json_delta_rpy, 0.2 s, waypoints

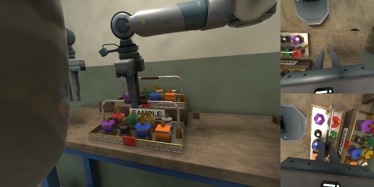R 485 -74 124, 18 -2 -98, 98 -11 18, 17. L 506 214 139, 0 0 -100, -8 100 0, 26. Camera 30 -207 256, 95 24 -20, 23 -97 -6

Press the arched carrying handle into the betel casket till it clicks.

{"right": {"position": {"x": -0.2, "y": 0.6, "z": -9.6}, "rotation": {"roll": 0.1, "pitch": 0.3, "yaw": 0.0}, "grip": 0.00}, "left": {"position": {"x": 0.0, "y": -0.2, "z": -0.2}, "rotation": {"roll": 0.1, "pitch": 0.0, "yaw": 0.0}}}
